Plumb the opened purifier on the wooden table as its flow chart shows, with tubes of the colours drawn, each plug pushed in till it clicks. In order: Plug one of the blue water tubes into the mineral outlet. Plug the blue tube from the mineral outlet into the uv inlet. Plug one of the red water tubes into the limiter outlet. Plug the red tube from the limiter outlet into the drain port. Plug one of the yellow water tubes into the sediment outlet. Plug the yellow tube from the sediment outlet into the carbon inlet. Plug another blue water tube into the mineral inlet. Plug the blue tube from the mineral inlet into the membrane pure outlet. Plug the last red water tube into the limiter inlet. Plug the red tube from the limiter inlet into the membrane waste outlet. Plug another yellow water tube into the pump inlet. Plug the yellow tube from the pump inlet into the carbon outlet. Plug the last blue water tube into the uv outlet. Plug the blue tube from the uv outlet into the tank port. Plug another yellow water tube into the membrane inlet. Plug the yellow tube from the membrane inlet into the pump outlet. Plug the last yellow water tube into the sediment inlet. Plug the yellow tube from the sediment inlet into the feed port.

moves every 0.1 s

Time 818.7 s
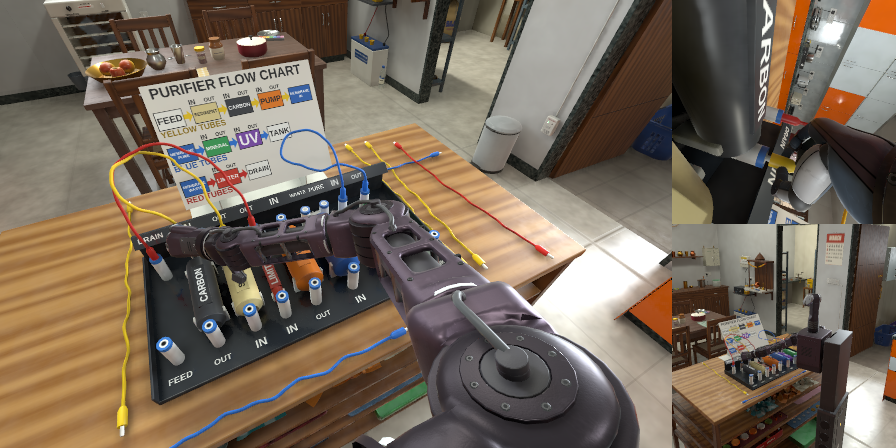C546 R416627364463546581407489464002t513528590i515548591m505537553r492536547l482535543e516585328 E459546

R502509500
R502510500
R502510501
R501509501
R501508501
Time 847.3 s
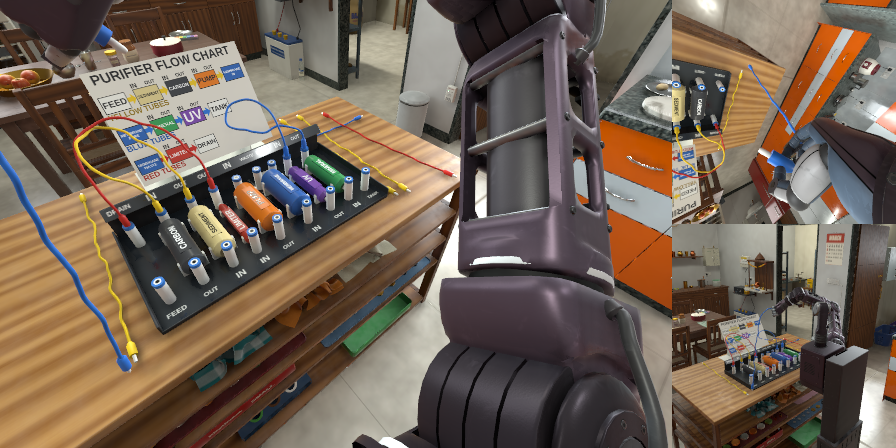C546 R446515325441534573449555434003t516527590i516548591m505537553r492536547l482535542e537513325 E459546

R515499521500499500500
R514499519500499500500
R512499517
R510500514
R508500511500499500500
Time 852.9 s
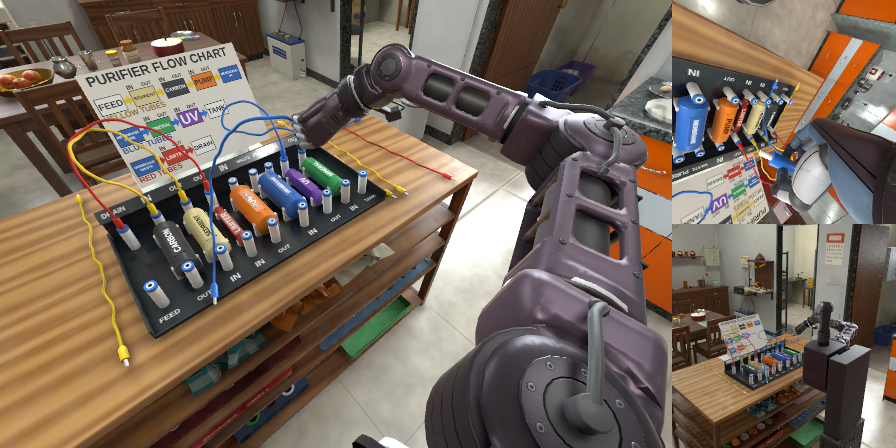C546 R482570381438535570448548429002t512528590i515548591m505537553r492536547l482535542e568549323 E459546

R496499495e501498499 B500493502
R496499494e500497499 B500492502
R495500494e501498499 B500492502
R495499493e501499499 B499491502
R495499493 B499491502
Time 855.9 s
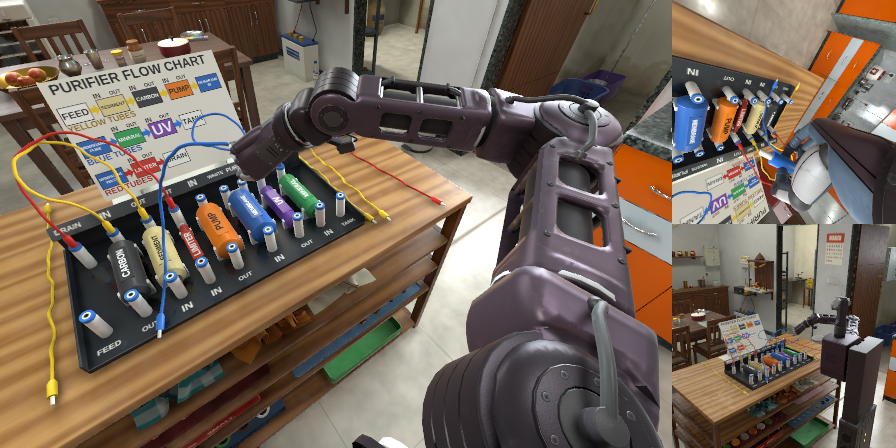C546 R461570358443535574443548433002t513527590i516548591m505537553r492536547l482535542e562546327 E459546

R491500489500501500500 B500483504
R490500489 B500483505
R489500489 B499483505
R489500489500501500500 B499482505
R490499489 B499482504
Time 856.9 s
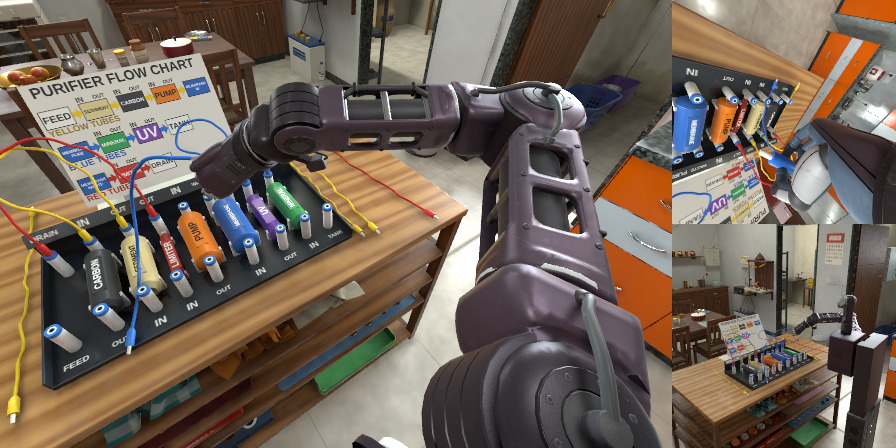C546 R451570348445535576441548435002t513527590i516548591m505537553r492536547l482535542e553543331 E459546

R489499489t505519490 B500482505
R489499489 B500481505
R489500489500501500500 B499481504
R489500489e489496503 B499481504
R490499489e488494502 B499482505
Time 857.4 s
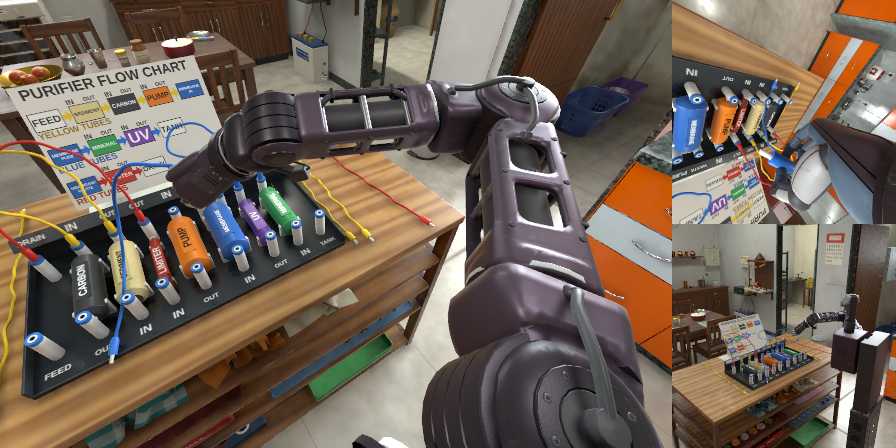C546 R445571343446536576440548436003t513527590i516547591m505537553r492536547l482535542e547542332 E459546

R489499488501501500500 B500482505
R488500489 B499482505
R488500489500501500500 B499482505
R489500489 B499481505
R490499489500501500500 B500481504
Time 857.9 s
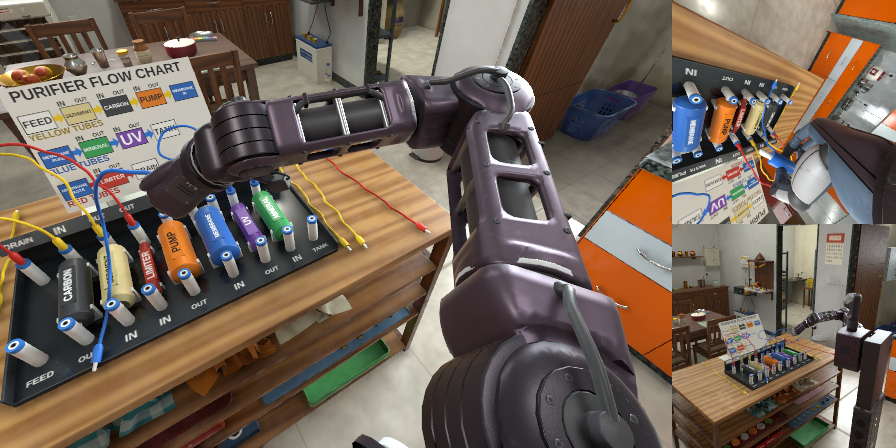C546 R440570338447535577439548437003t513527590i516547591m505537553r492536547l482535542e539541334 E459546

R489499489 B500481504
R488499489 B500482505
R488499489500501500500 B499482505
R488500489 B499482505
R490500490 B499482504
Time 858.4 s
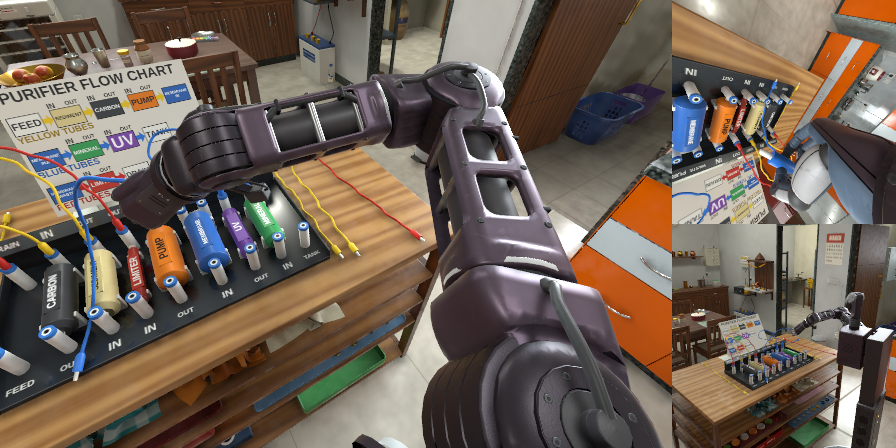C546 R434570333449535578438548438003t514527590i516547591m505537553r492536547l482535542e532540335 E459546

R490500489500501500500 B500482504
R489500489 B500482505
R488499490 B499483505
R488499490501501500500 B499483505
R490499489 B499483504
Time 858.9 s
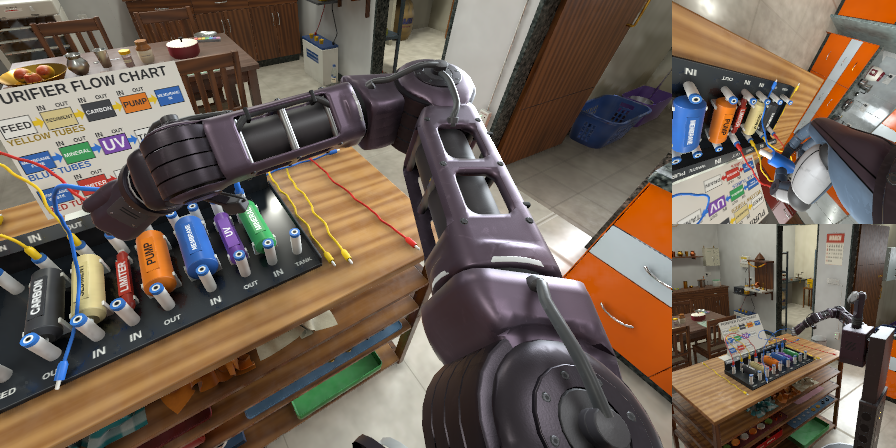C546 R429570329450535579437548439003t514527590i516547591m505537553r492536547l482535542e524539335 E459546

R490499490500501501500t505520489i504482486 B500483504
R490500491 B500483504
R489500491500501500500 B500483504
R489500490 B499483504
R490499490 B499484504
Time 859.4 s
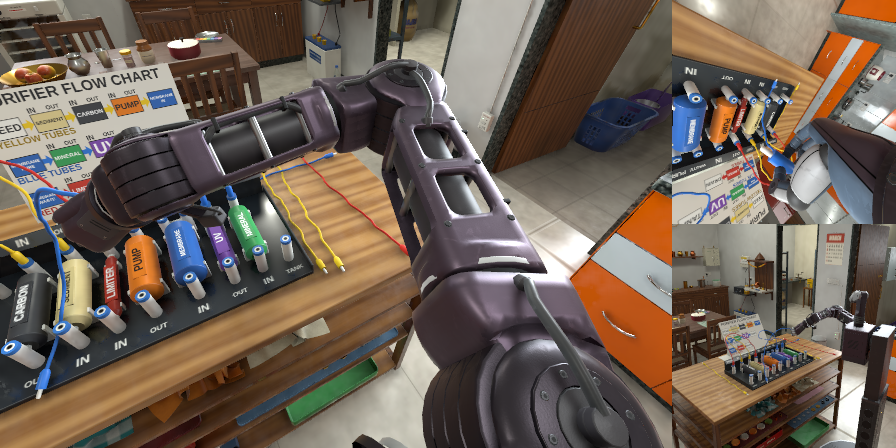C546 R423570324451535580436548440003t515527590i516547591m505537553r492536547l482535542e516539334 E459546

R491499490 B499484505
R490499491500501500500 B500484504
R490500491 B500484504
R490500491500501500500 B499485504
R490500491 B499486504
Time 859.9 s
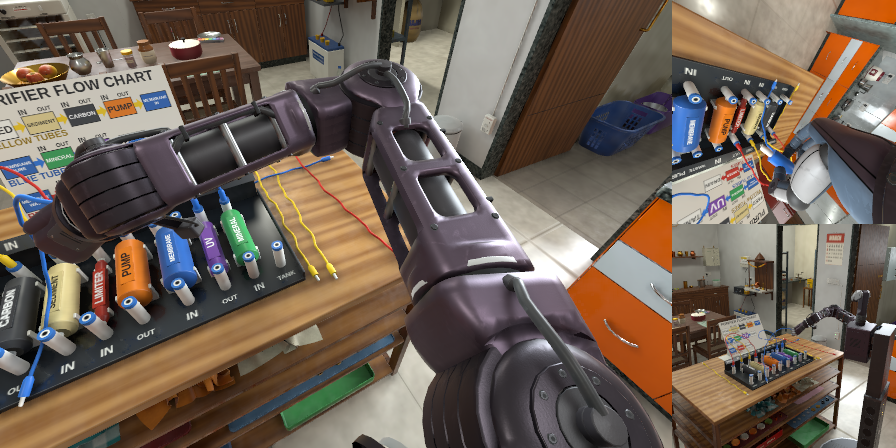C546 R418570320452535580435548441003t515527590i516547591m505537553r492536547l482535542e509539333 E459546

R491499491 B500486504
R491499491 B500485504
R491500492500501500500 B499485504
R492499492e488496496 B499486503
R492499492e489496496 B500487503
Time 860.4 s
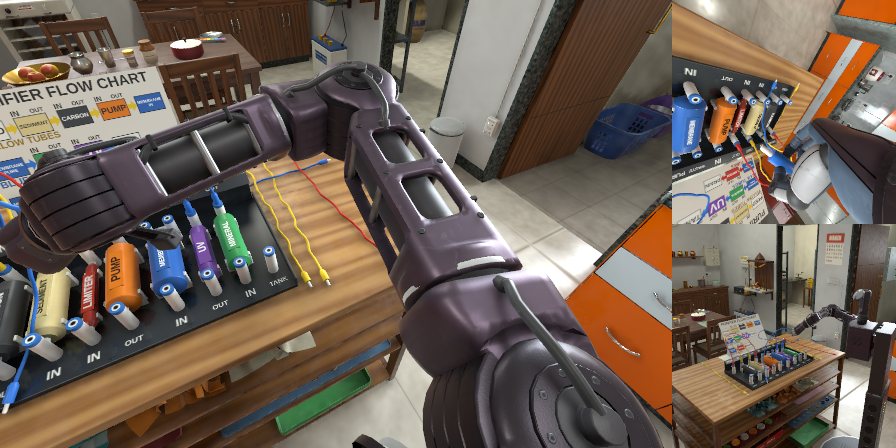C546 R414570317453536581435548441003t515527590i516547591m505537553r492536547l482535542e503538331 E459546

R491499491501501501500 B500487503
R491501492 B500487504
R492500493 B499487503
R492499493 B499488503
R493499493 B500489503
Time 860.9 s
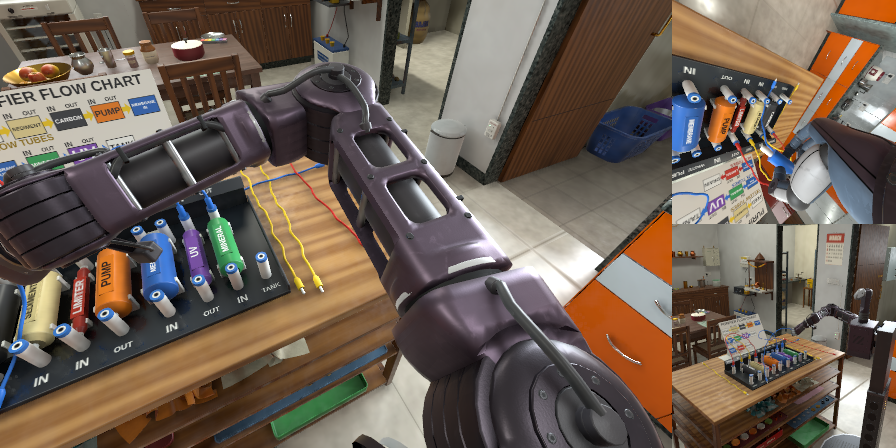C546 R410570314454535582434548442003t515527590i516547591m505537553r492536547l482535542e497538329 E459546

R492499492500501500500 B500489503
R492500493 B500489503
R493500494 B499489503
R494499494 B499489503
R494499494 B500490502
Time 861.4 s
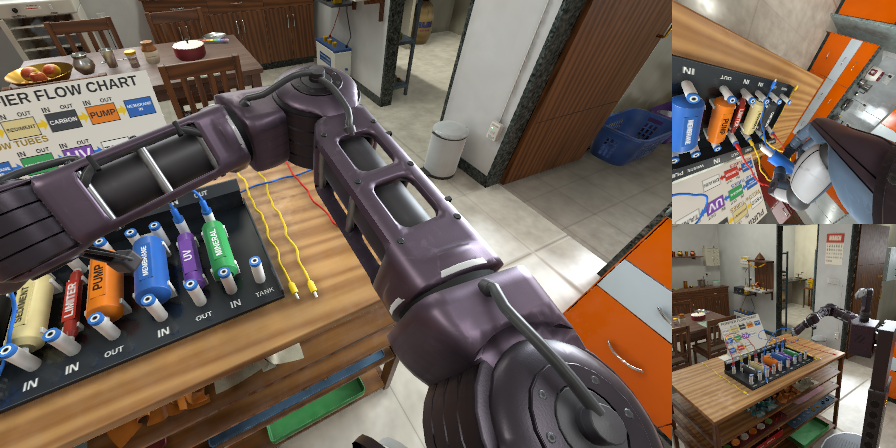C546 R406571311455535582433548443003t515527590i516547591m505537553r492536547l482535542e493538327 E459546

R494499493500501500500 B500491502
R494500494 B500491502
R494500494 B500491503
R495499494 B500492502
R495499495t502520489 B499492502
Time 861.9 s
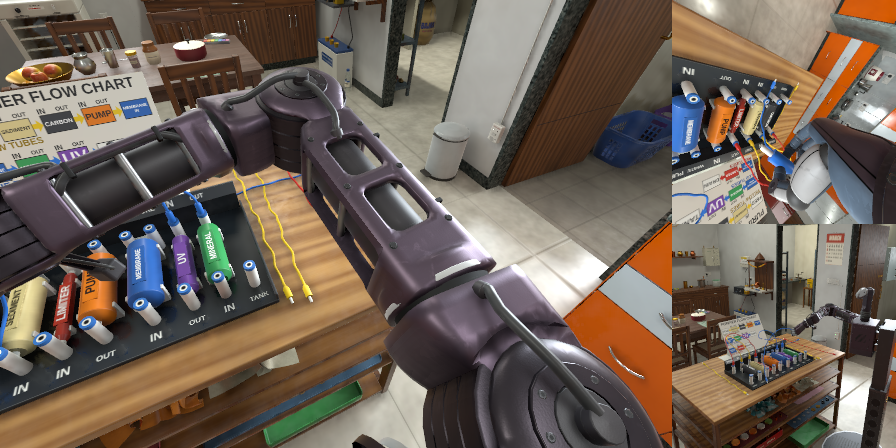C546 R403570309456535583433548444003t515527590i516547591m505537553r492536547l482535542e489538325 E459546

R495499495 B499493502
R496499495 B500493502
R496500495 B500494501
R495500496500501500500 B500494501
R496500496 B500494502
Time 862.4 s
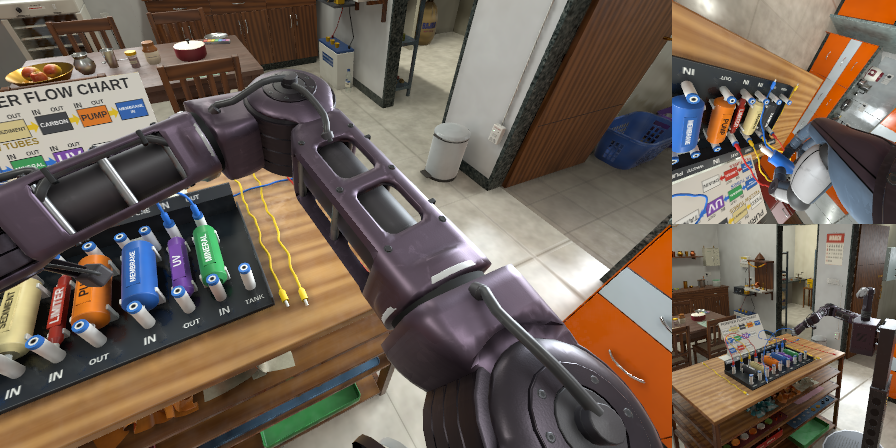C546 R401571307456535583432548444003t515527590i516547591m505537553r492536547l482535542e487538324 E459546

R497499496 B500495502
R497499496 B500495501
B500496501
R498500497 B500496501
R498500497 B500497501
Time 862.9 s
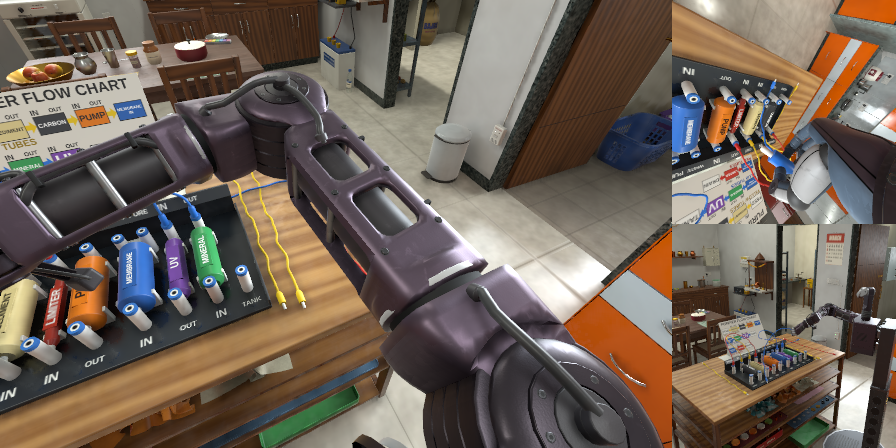C546 R399570306456535583432548444003t515527590i516547591m505537553r492536547l482535542e485538323 E459546

R498500497 B500497501
R498499497
B499498500
hold
hold
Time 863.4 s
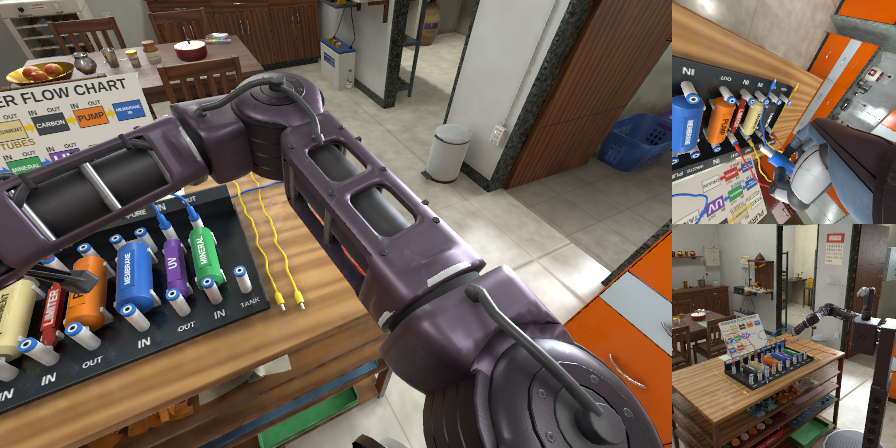C546 R399570306456535583432548444003t515527590i516547591m505537553r492536547l482535542e485538323 E459546

hold
R499500498
hold
hold
hold
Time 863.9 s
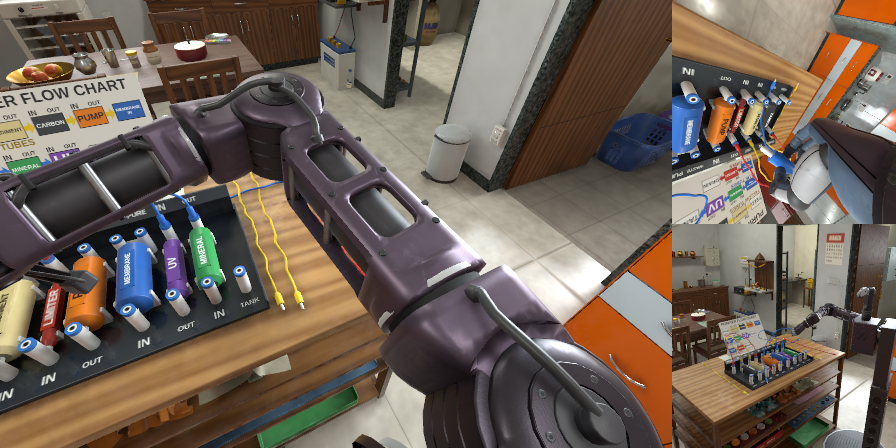C546 R399570306456535583432548444003t515527590i516547591m505537553r492536547l482535542e484538322 E459546

R503503502
R508507506
R515514513500500501500
R521520520499501502500
R527526526496501504500
